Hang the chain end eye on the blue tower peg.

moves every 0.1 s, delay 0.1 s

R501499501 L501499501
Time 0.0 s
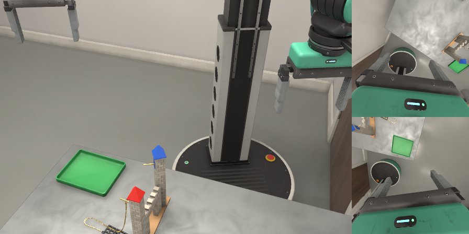C538 R430588429500600500400500492110e433453478 L565601384501600500400501492110e643558435

R498499501499500500500
R494498500498500500492
R486499499497499499500 L501499502
R478500498495499498489
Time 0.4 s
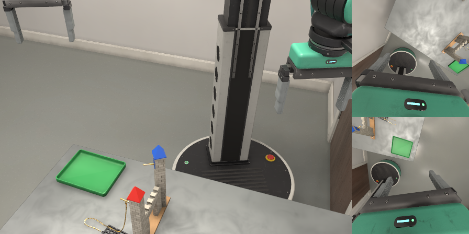C538 R427587428500600498400500492102e431455481 L565601384501600500400501492110e643558435

R468505498493498496500e473525528
R460512498492496495486
R461524497491494494500
R468535495491491493487
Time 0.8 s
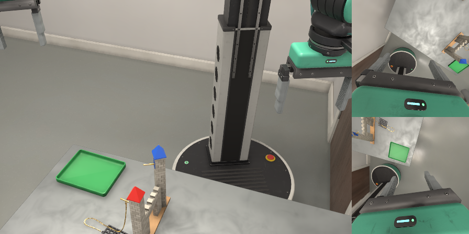C538 R411593427508599487401506486077e418469495 L565601385501600500400501492110e643558435

R481543490491489492500
R495547485492487493489
R508547480493486494500
R517543477493486494490
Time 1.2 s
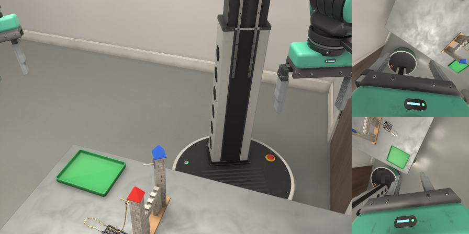C538 R406610421521596479406514470053e409491501 L565601384501600500400501492110e643558435

R523538474493486495500
R527534471494485496493
R530529469494485497500
R534525467494485498500
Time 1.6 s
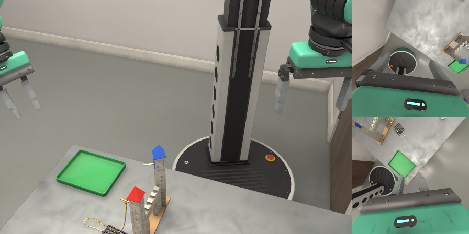C538 R417628408535591477418518446036e409530500 L565601384501600500400501492110e643558435

R537521465494485498500
R537516464494485498500
R538513465494485499500
R538510466495486500500
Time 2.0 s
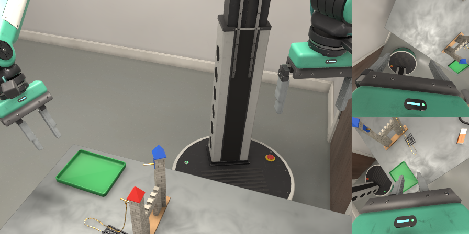C538 R430636395542588479430516430036e415548494 L565601384501600500400501492110e643558435

R539507465495486501500
R539504465494486501500
R539502467494486501500
R538500468494487501500
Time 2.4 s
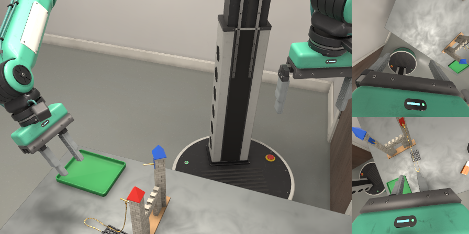C538 R449639378546587482449509415036e427562477 L565601384501600500400501492110e643558435

R536499470495488501500
R535499473495489502500
R531500478496491502500
R527501482497493501500
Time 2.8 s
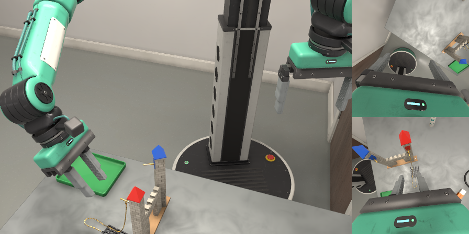C538 R463640366547587484463503407036e437567466 L565601384501600500400501492110e643558435

R522502487497496501500
R515503494498498501500
R508502499
hold
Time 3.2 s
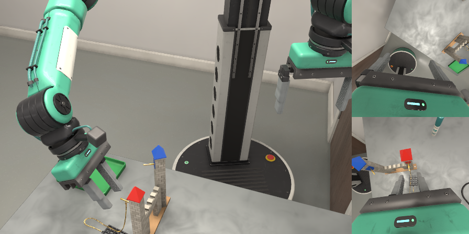C538 R469641362547587484467500405036e442569462 L565601384501600500400501492110e643558435

R502499501
hold
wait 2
R501498502
R501497503
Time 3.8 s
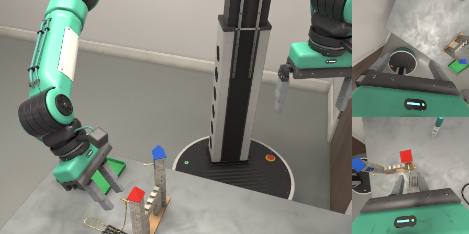C538 R470642362547587483467500406036e442569461 L565601384501600500400501492110e643558435

hold
hold
hold
R503499500500500500497
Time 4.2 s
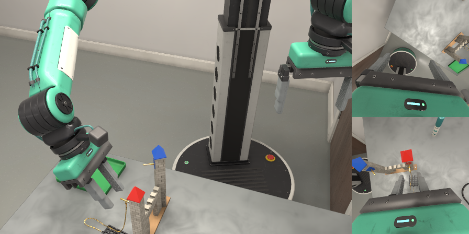C538 R470641362547587483467500406036e441569462 L565601384501600500400501492110e643558435

R505499499
R508500498500500500497
R510500497
R511500497500500500497
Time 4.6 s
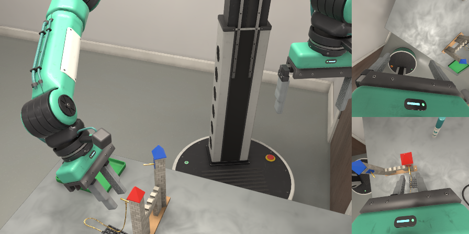C538 R472642361548586484467500406030e443569460 L565601384501600500400501492110e643558435

R510500498
R508500499500501500497
R505499500
R503499500
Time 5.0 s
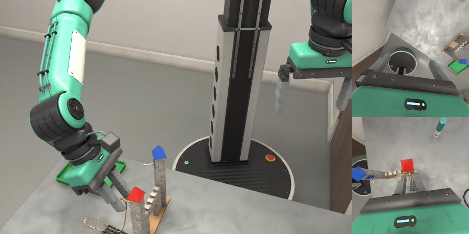C538 R475642360548586484466501406024e445570460 L565601384501600500400501492110e643558435

hold
hold
R501498502499500501497
hold
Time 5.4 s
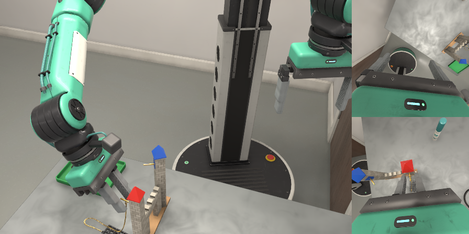C538 R476642360547587483466500406021e445570460 L565601384501600500400501492110e643558435

R501498502500500500497
R501498501
R501498501500500500497
R501499501
